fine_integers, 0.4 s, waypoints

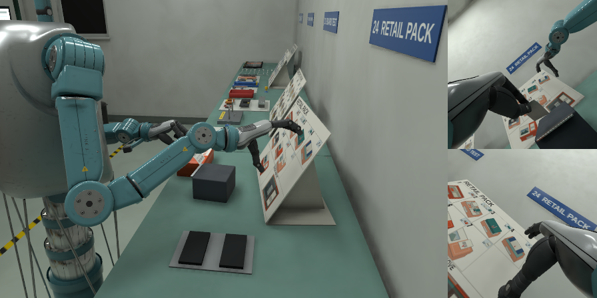R 464 -459 205, 67 -27 -70, 65 -26 72, 96, tips 15 -21 118, 21 115 119, 4 115 120. L 368 -157 150, 50 -65 -57, -35 45 -82, 0, tips 16 -39 124, 17 -50 125, 6 -44 67. Base. Camera -151 -1035 537, 56 74 -37, 80 -60 -1
46441,-45947,20484,20036,13502,5711,9600,1525,-2090,11778,2137,11501,11864,434,11542,12020,36833,-15678,15040,-8268,24101,-12579,0,1554,-3877,12440,1715,-4990,12507,636,-4366,6670,0,0,0

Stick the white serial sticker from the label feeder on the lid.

46445,-45925,20484,20039,13503,5707,9600,1610,-2119,11762,2137,11484,11871,437,11567,11981,42257,-5897,13314,-9508,24842,-10478,0,1709,-4394,12305,1732,-4886,12408,634,-4367,6659,-8,-23,-3
